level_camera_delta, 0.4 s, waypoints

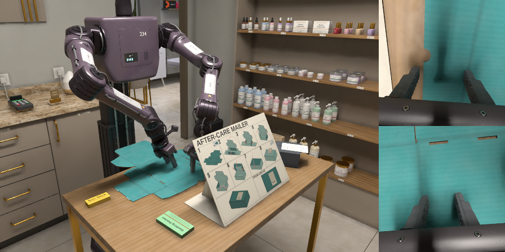R -84 636 1197, 30 91 28, 69 0 -73, 41. L 40 630 1089, -5 100 4, -69 -7 72, 69. Base. Camera 1454, 0 36 93, 100 0 0

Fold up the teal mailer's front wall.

R502508498500501500500 L494508506500501500500 B501501500
